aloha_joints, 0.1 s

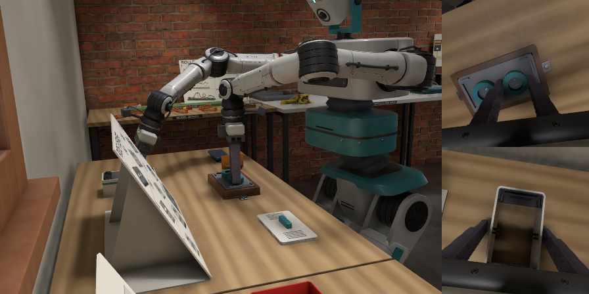R joints 98 20 -124 58 -88 50 53, 707 -225 34, 43 -8 -90, -18 -98 0, 108. L joints 98 3 -106 85 -80 75 58, 430 -46 46, 0 0 -100, 36 93 0, 47. Torso joints 316. Base. Camera 965 995 416, -42 -88 -23, -90 44 -4
[1.714, 0.047, -1.858, 1.479, -1.396, 1.309, 1.017, 0.36, 1.708, 0.354, -2.166, 1.013, -1.528, 0.879, 0.923, 0.84, 0.316, 0.000, 0.000, 0.000]

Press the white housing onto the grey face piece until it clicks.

[1.691, 0.051, -1.836, 1.478, -1.421, 1.327, 0.567, 0.33, 1.690, 0.349, -2.168, 1.003, -1.535, 0.866, 0.926, 0.53, 0.316, 0.000, 0.000, 0.000]
